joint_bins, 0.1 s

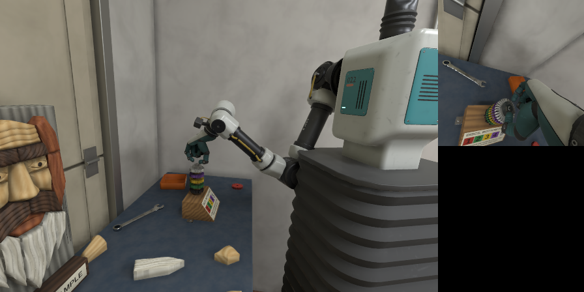R joints 16 -5 114 -31 -101 34, 443 -285 1026, 0 1 -100, 67 -74 -1, 14, tips 17 27 106, 18 67 107, 6 44 74, -10 40 66, -22 39 60. Torso joints 449. Base. Camera 494 480 1275, -17 -96 -23, -99 16 4

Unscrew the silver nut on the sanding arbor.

126 128 128 128 130 129 39 128 128 128 128 128 128 128 128 128 128 128 128 128 128 128 128 128 128 128
